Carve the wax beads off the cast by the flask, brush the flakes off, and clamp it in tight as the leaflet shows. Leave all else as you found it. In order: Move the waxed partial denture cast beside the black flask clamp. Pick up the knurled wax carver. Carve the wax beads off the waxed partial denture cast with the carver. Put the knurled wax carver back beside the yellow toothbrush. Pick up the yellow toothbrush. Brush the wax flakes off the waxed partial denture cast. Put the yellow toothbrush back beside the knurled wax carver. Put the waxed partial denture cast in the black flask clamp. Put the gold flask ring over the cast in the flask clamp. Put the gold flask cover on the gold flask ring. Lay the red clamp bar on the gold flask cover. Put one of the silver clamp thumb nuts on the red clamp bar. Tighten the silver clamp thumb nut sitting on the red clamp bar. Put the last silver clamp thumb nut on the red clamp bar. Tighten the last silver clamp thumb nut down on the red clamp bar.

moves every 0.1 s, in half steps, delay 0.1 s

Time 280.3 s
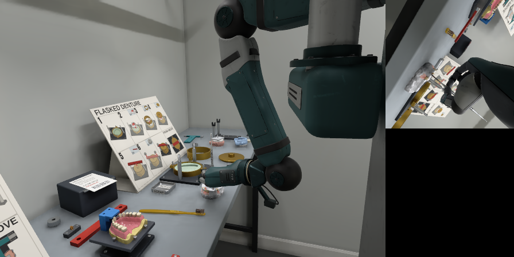C512 R510570422481521596402504480000t519536607i520551608m506545563e525470398

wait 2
R502502498
hold
R500502500
R500502500
R500504500
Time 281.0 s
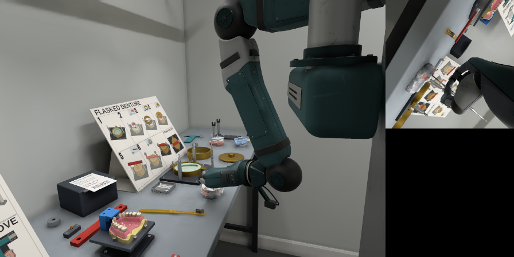C512 R510570422481521596402504480000t519536607i520551608m506545563e525470398

hold
R500504500
hold
Rt502510494i502490493
hold
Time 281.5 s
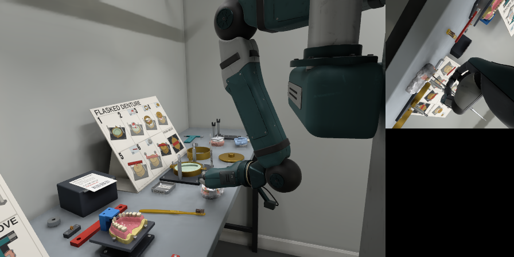C512 R510570422481521596402504480000t518536607i520551608m506545563e525471398

hold
R502502496508498500500
R502504492516496503500
R502504492520496503500
R502506492518496503500
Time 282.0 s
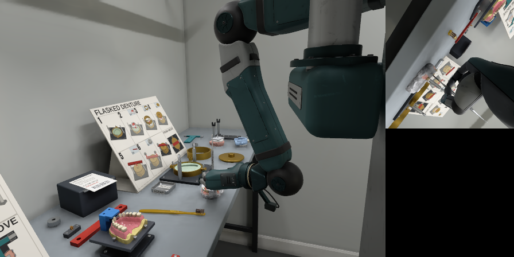C512 R510570421479514597402504479000t518536606i519551608m506545563e525476397

R500506494516498501500
R500506496514498501500
hold
hold
hold
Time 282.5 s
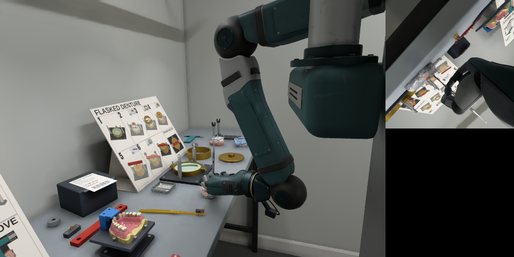C512 R510570420478503597403506478000t518536606i519551608m506545563e525480397

R500500500
R500496502
R498494506494500496500
R498494508486502491500
R499494510485502487500
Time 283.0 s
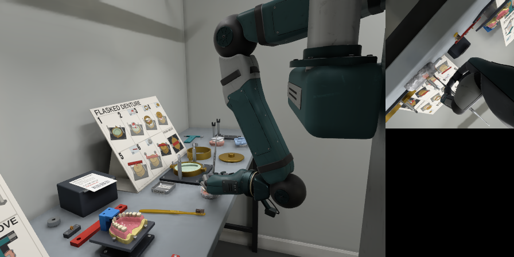C512 R510570420478506597403507478000t519536606i519551608m506545563e525476397

R499496510485502487500
R501500510490502493500
R504500506496502498500t500510495i502490493
R504500502
hold
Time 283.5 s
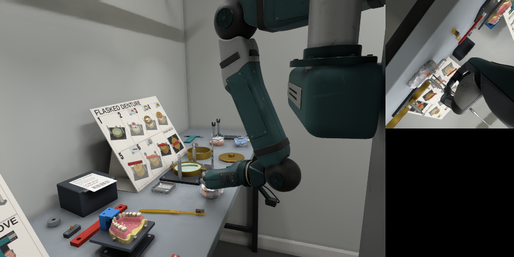C512 R510570422481516597403512479000t519536606i519551608m506545563e525470398

hold
hold
R502502500
hold
R502502498
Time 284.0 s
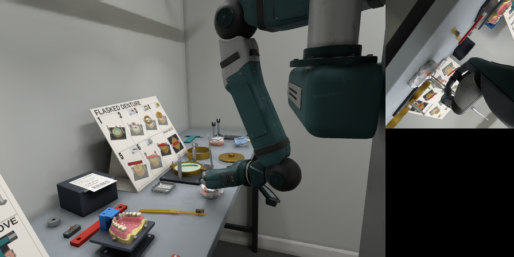C512 R511570422481516597403512479000t519536606i520551608m506545563e525470398

R502502498
R500504500
R500504500
hold
R500502500
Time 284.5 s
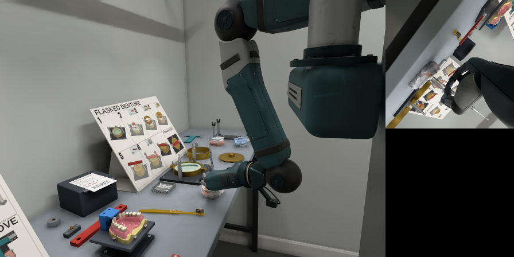C512 R511571422481516597403512479000t519536606i520551608m506545563e525471398

hold
hold
R502500500
hold
hold
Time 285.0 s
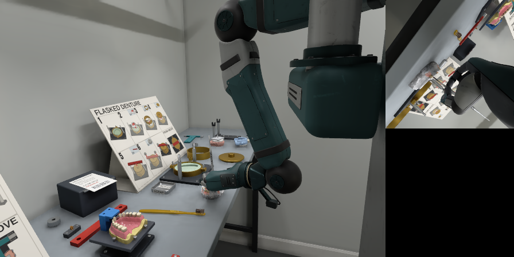C512 R511571422481516597403512479000t519536606i520551608m506545563e525472398

hold
R500498500
R498494498
R498492498
R498494496
R500496498
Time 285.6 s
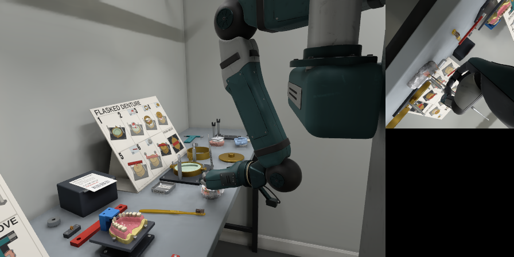C512 R510570422481516597403512478000t519536606i520551608m506545563e525470398

hold
hold
hold
R496502504493500490500
R492502508485500479500
R491502510481500477500
